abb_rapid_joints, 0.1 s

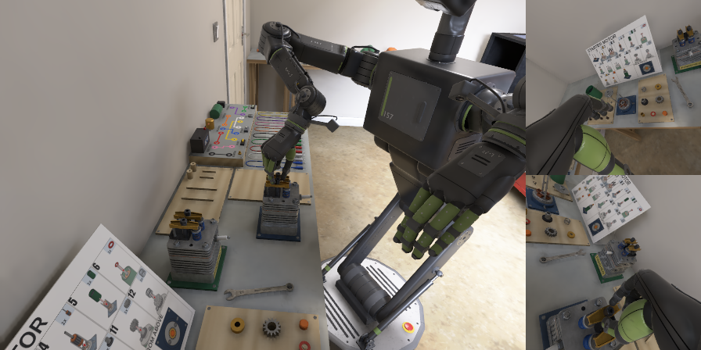R joints 108 33 -114 125 54 -66 92, 439 -66 178, 1 0 -100, 98 20 1, 10, tips 14 30 124, 15 65 125, 7 43 69, -10 40 62, -22 40 56. L joints 54 71 -16 123 76 -102 37, 405 344 339, 0 0 -100, -100 0 0, 96, tips 15 12 123, 21 -106 124, 4 -106 125, -13 -107 122, -28 -104 102. Torso joints 445. Base. Camera 780 530 652, -36 -74 -56, -90 43 2
T_ROB_R: MoveAbsJ [107.8,33.1,-114.2,125.0,53.7,-66.3,92.1], vmax, fine, tool0;
T_ROB_R: g_MoveTo 9.5;
T_ROB_R: Set_thumb [14.5,29.7,124.2];
T_ROB_R: Set_index [15.0,65.3,125.5];
T_ROB_R: Set_middle [6.6,43.1,68.8];
T_ROB_R: Set_ring [-9.8,40.5,61.5];
T_ROB_R: Set_little [-21.5,39.8,56.2];
T_ROB_L: MoveAbsJ [54.3,70.8,-15.7,123.3,75.9,-102.0,37.4], vmax, fine, tool0;
T_ROB_L: g_MoveTo 96.0;
T_ROB_L: Set_thumb [15.0,12.0,123.1];
T_ROB_L: Set_index [21.1,-105.7,124.2];
T_ROB_L: Set_middle [4.0,-106.2,125.3];
T_ROB_L: Set_ring [-12.6,-106.9,121.5];
T_ROB_L: Set_little [-28.2,-104.4,102.2];
Set_torso [444.8];
Set_base [0.0,0.0,0.0];

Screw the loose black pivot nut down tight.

T_ROB_R: MoveAbsJ [111.0,38.9,-118.7,122.4,60.1,-45.3,63.1], vmax, fine, tool0;
T_ROB_R: g_MoveTo 8.8;
T_ROB_R: Set_thumb [14.7,29.6,124.2];
T_ROB_R: Set_index [15.4,64.4,125.3];
T_ROB_R: Set_middle [6.6,42.6,72.4];
T_ROB_R: Set_ring [-9.8,40.5,63.5];
T_ROB_R: Set_little [-21.7,40.4,57.7];
T_ROB_L: MoveAbsJ [54.0,71.0,-15.6,123.3,75.9,-101.8,37.3], vmax, fine, tool0;
Set_base [-0.1,-0.1,0.0];
